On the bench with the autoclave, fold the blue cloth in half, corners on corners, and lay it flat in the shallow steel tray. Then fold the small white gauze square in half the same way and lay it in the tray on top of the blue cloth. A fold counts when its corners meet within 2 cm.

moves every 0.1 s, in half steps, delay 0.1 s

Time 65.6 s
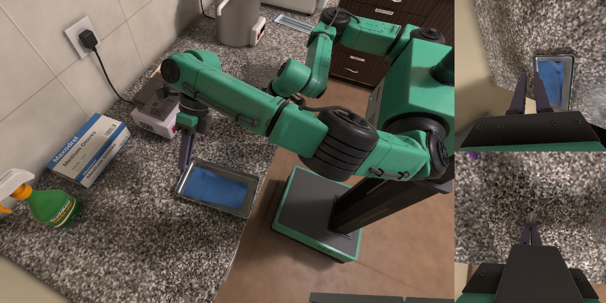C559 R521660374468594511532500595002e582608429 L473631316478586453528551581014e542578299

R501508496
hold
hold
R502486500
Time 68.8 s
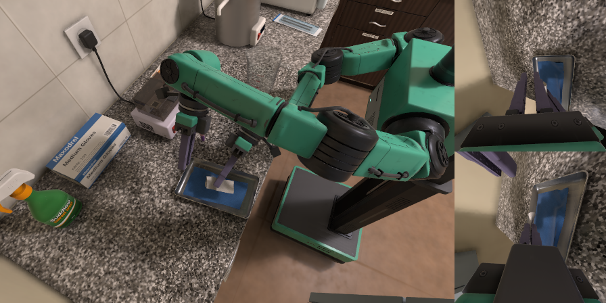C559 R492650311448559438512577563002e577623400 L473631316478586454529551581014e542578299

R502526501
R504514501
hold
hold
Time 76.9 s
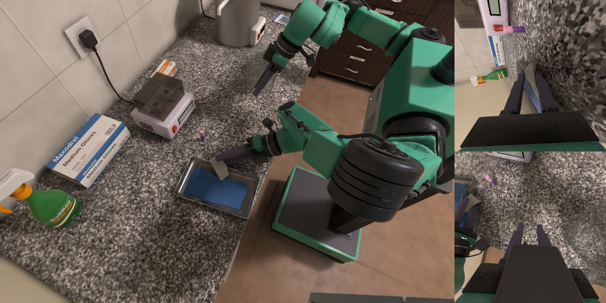C559 R522635386460591492522518596028e593603444 L494655333413550495550587504025e550575284

L504498499
L506498501500500500495
hold
L504498501500500500495
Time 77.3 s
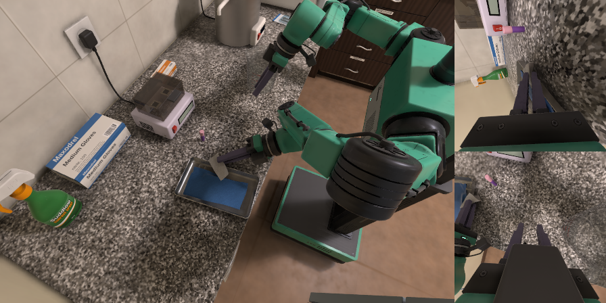C559 R522635386460591492522518596028e593603444 L494655333413550495550587503006e549575284

L504498501
hold
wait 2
L502496500
hold
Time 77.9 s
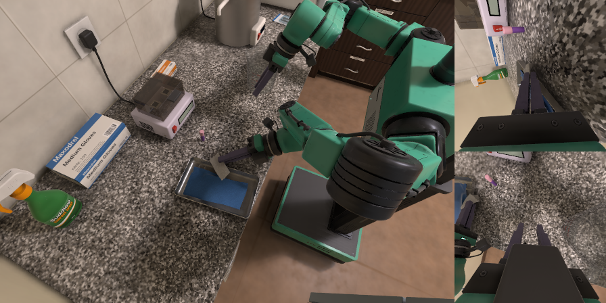C559 R522635386460591492522518596028e593603444 L494655333413550495550587503002e550575284

hold
hold
L502480501
L502462500500498500500
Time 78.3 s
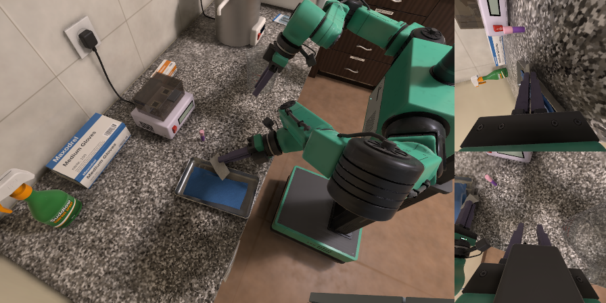C559 R522635386460591492522518596028e593603444 L494653333413550495550587503002e551574283

L501458494500494500500
L496466484500488500500
L492480475500474500500
L490492469500462500500e478506528
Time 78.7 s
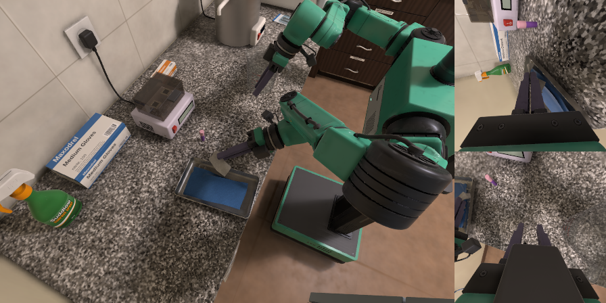C559 R522635386460591492522518596028e593603444 L494646330414550489550587507002e554572281

L490498467500458500500e472518528
L489500464500458500500e474518527
L491498463500458500500e473524523
L493500465500458502500e473526525
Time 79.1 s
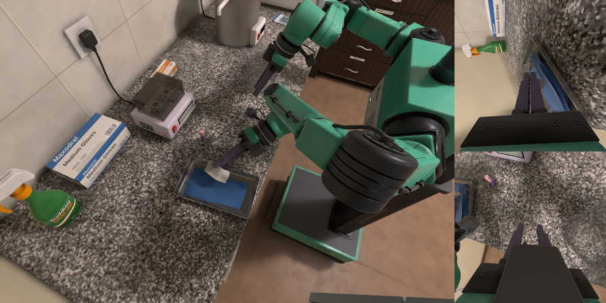C559 R522635386460591492522518596028e593603444 L491646322424551459545586524002e547576287

L494506468500462502500e478518528
L496512474500470500500e482514527
L498518484500482500500e486514520
L501524494
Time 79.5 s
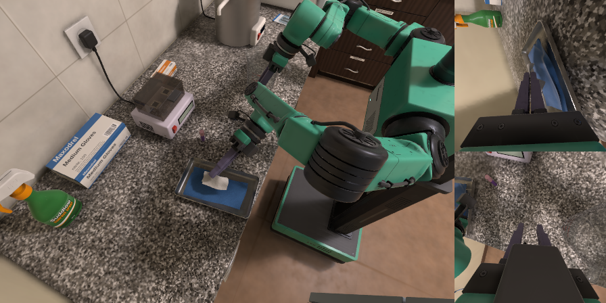C559 R522635386460591492522518596028e593603444 L489649316436551443538586534002e543580292

L501526498
L502524500
L502514500
L502504501
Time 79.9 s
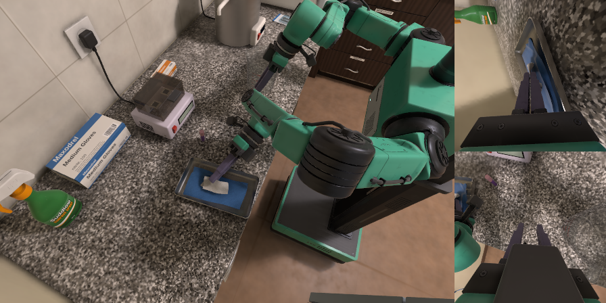C559 R522635386460591492522518596028e593604444 L489654316436550442537586534002e542581294

hold
hold
L499490496498500500514
L497486495500500498518
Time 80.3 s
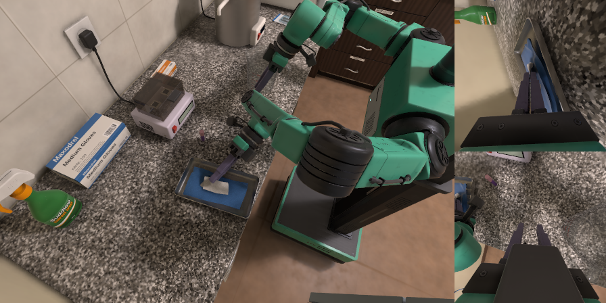C559 R522635386460591492522518596028e593604444 L489654316435550442537587533005e542581294

L497490495508500492500
L499494496517502484500
L500498498522502474500
L501502498527500469500
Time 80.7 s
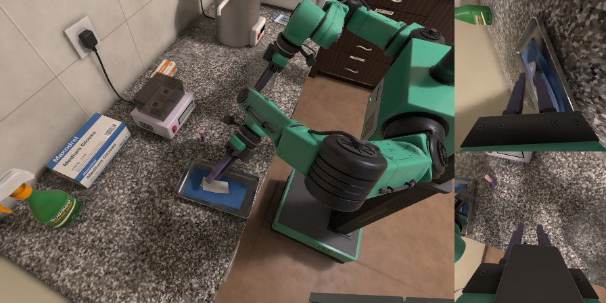C559 R522635386460591492522518596028e593604444 L488653315440561447546579540020e544581288

L500504498529500468500
L500502500528500470500
L507500504521500476500
L513496509515500484500
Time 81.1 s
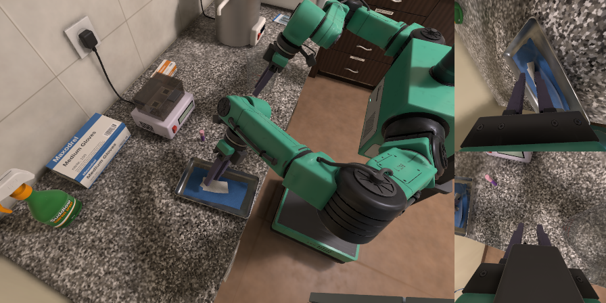C559 R522635386460591492522518596028e593604444 L488654315459584464563555555020e548584277

L518492516508500492500
L526488520
L528478520e498494507
L523466519e498492509
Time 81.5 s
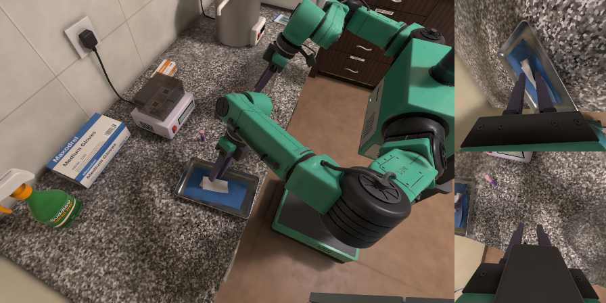C559 R522635386460591492522518596028e593603444 L493651319462586467565550557020e549584277

L521458518e500488508
L518456514
L512472507
L507490502
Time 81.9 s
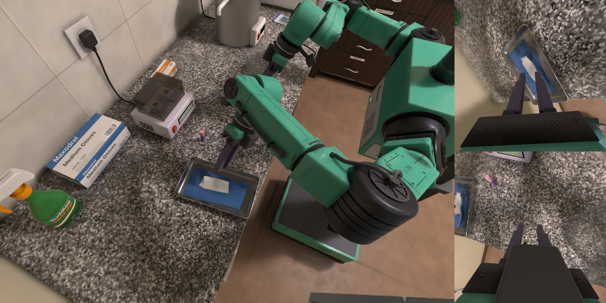C559 R522635386460591492522518596028e593603444 L496644322462587467565550557020e550581277

hold
hold
hold
L483498490500498500503
L462500479500496498509
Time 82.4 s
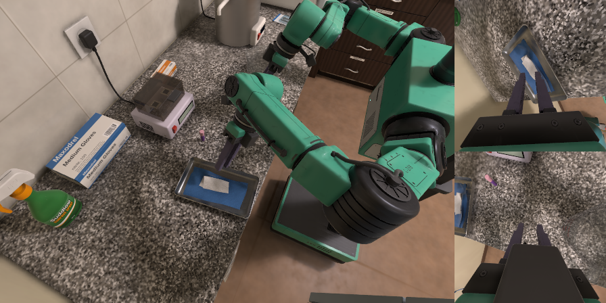C559 R522635386460591492522518596028e593603444 L494643321462587467565550558020e550581277

L445502468501496498500
L433502461502496500505
L428502458502494500500
L428502460502494500505
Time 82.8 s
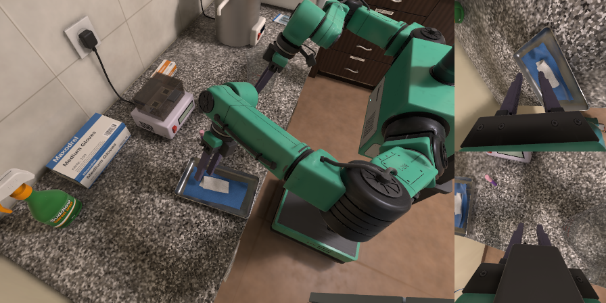C559 R522635386460591492522518596028e593603444 L480644313466588466563548561034e548583279

L435504462500496500500
L442508465500496500500
L461518475
L478524485
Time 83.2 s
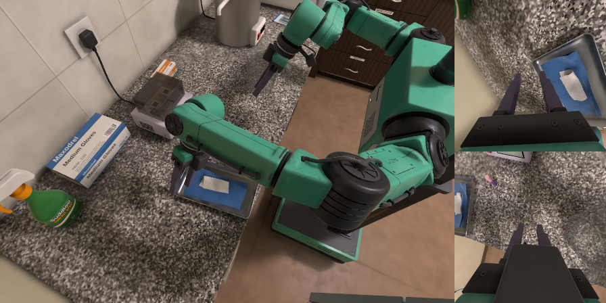C559 R522635386460591492522518596028e593603444 L467647305468588466562547563039e544585284

L491526490
L498526492
L501516496
L502504500
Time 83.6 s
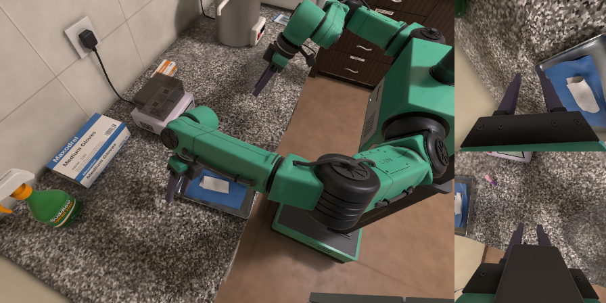C559 R522635386460591492522518596028e593603444 L465653303468588466562547563039e543587284

hold
hold
L502498501
L503506503
L506514507502500501500
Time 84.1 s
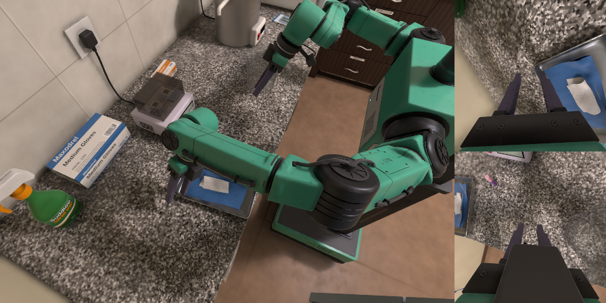C559 R522635386460591492522518596028e593603444 L465654304468588466562547563039e543587284

L505510505
L502504501
L502502501
L502502501
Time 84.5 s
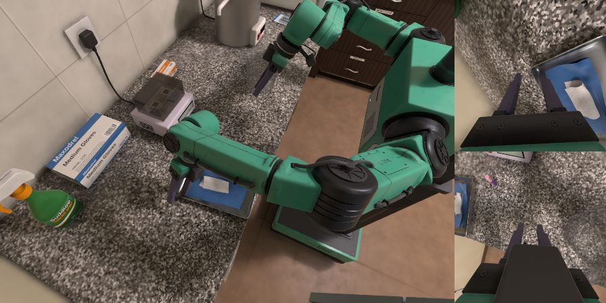C559 R522635386460591492522518596028e593603444 L466656304467588467561547563039e543588283

hold
L502502501
L503502503
L505502505
L506502507
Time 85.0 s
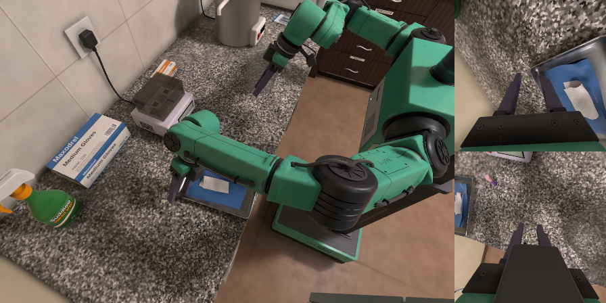C559 R522635386460591492522518596028e593603444 L466656305467588467561547563039e543588284

L504502507
L503502505
L505502505
hold
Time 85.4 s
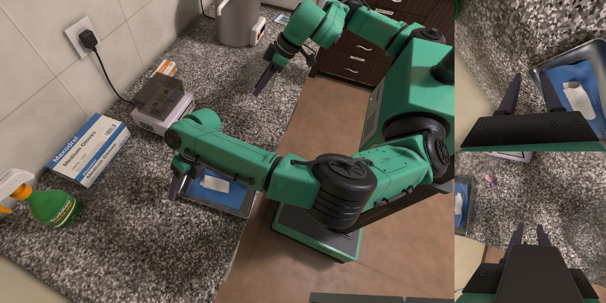C559 R522635386460591492522518596028e593603444 L466656306467588467561547564039e543587284

hold
L502502501
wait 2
L503484503504498499500
L506466507510494498503e505484503
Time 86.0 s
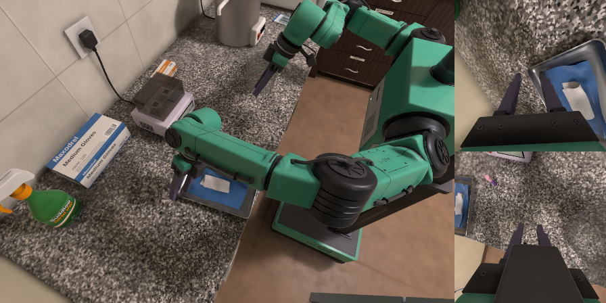C559 R522635386460591492522518596028e593603444 L466655307468589468561546564039e543587284

L509462510514492497500
L512470514516492496510
L515484517521488495500
L515498521526484496507
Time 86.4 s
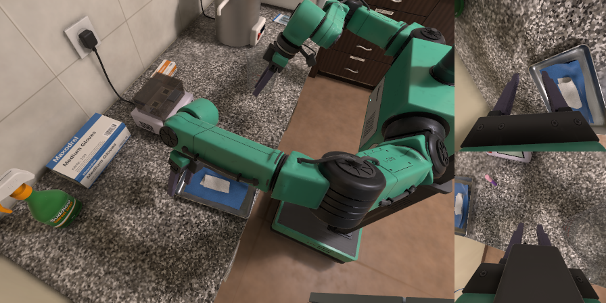C559 R522635386460591492522518596028e593603444 L468649310472593478558535574049e545585283

L517506520528484495500
L520508522527484493507
L520508524527484493500
L521508526529484493507e507508486
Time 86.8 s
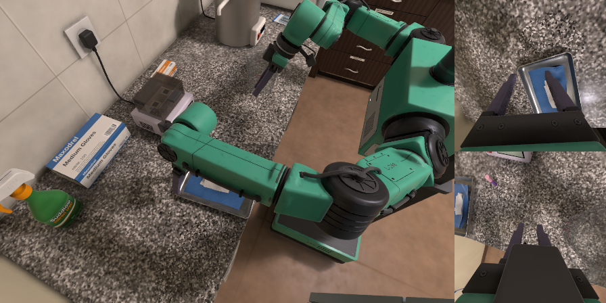C559 R522635386460591492522518596028e593603444 L472651314479598495548515586063e546588279

L521508526529484493500
R502498501 L518508522526484496500
L512504514516490498500
L505500505506498499500
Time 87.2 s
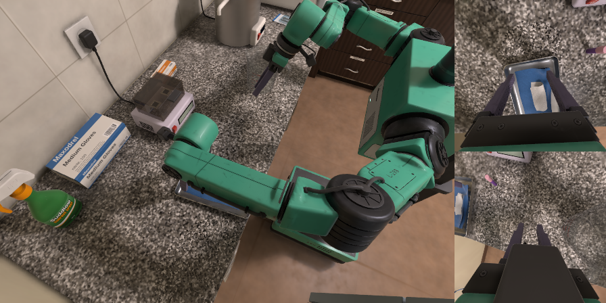C559 R522635386460591492522518596028e593604444 L475653319482598509539498592070e547589276

hold
hold
L502500501
L505510503
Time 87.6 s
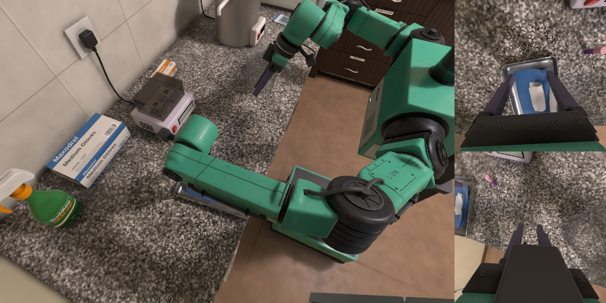C559 R522635386460591492522518596028e593604444 L475653319482598511539497592070e547590275

L505518505
L503520503
L502516501
L504510501
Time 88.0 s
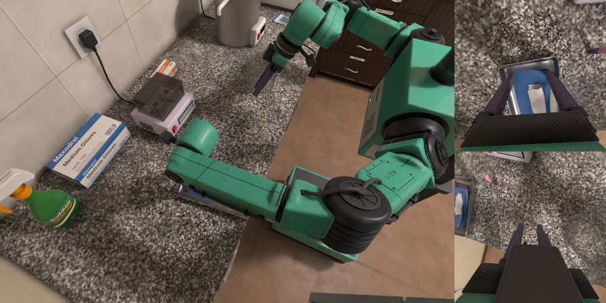C559 R522635386460591492522518596028e593604444 L475657320482598511539497592070e547591276

hold
hold
L502500501
L502502501
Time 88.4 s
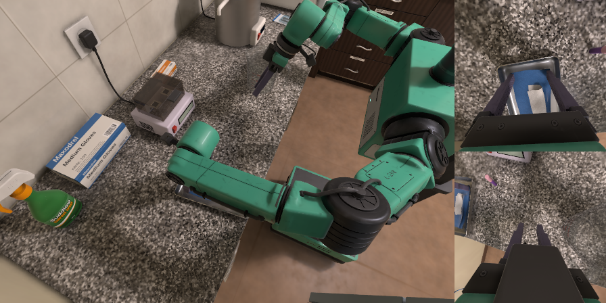C559 R522635386460591492522518596028e593604444 L475658320482598511539497592070e547591275

L502504500
hold
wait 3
L502502501502500500500
L502504501502498500495
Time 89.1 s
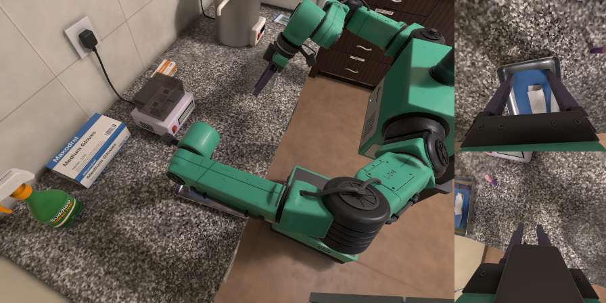C559 R522635386460591492522518596028e593604444 L475659320482598511539497592070e547591275

L503504503
L505504505500500500490
L505502505
hold
